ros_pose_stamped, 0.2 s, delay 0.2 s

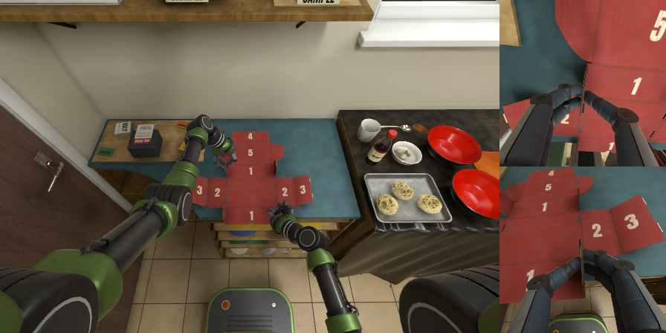R 454 -115 54, 74 1 -67, 1 -100 0, 0, tips 0 -8 144, 12 6 146, -12 6 146. L 654 104 61, -5 0 -100, 2 -100 0, 0, tips 0 8 144, 12 -7 146, -12 -7 146. Base. Head 0 57. Camera 104 0 905, 54 0 -84, 0 -100 0
right_pose: {position: {x: 0.4536, y: -0.1155, z: 0.0536}, orientation: {x: -0.914, y: -0.005, z: -0.405, w: 0.001}}
right_gripper: {position: 0.0000}
right_thumb: {thumb_x: 0.0000, thumb_y: -0.0078, thumb_z: 0.1442}
right_index: {index_x: 0.0115, index_y: 0.0065, index_z: 0.1465}
right_middle: {middle_x: -0.0115, middle_y: 0.0057, middle_z: 0.1462}
left_pose: {position: {x: 0.6537, y: 0.1036, z: 0.0611}, orientation: {x: -1.000, y: -0.008, z: 0.024, w: 0.002}}
left_gripper: {position: 0.0000}
left_thumb: {thumb_x: 0.0000, thumb_y: 0.0078, thumb_z: 0.1442}
left_index: {index_x: 0.0115, index_y: -0.0065, index_z: 0.1460}
left_middle: {middle_x: -0.0115, middle_y: -0.0068, middle_z: 0.1461}
base: {forward: 0.0000, left: 0.0000, turn_left: 0.000}
head: {pan: -0.001, tilt: 1.000}

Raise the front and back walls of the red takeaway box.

right_pose: {position: {x: 0.4561, y: -0.1125, z: 0.0489}, orientation: {x: -0.918, y: -0.005, z: -0.397, w: 0.001}}
right_thumb: {thumb_x: 0.0000, thumb_y: 0.0143, thumb_z: 0.1309}
right_index: {index_x: 0.0115, index_y: -0.0123, index_z: 0.1366}
right_middle: {middle_x: -0.0115, middle_y: -0.0126, middle_z: 0.1365}
left_pose: {position: {x: 0.6498, y: 0.0995, z: 0.0573}, orientation: {x: -1.000, y: -0.008, z: 0.016, w: 0.002}}
left_thumb: {thumb_x: 0.0000, thumb_y: -0.0145, thumb_z: 0.1312}
left_index: {index_x: 0.0115, index_y: 0.0110, index_z: 0.1366}
left_middle: {middle_x: -0.0115, middle_y: 0.0108, middle_z: 0.1366}
base: {forward: 0.0001, left: -0.0002, turn_left: 0.000}
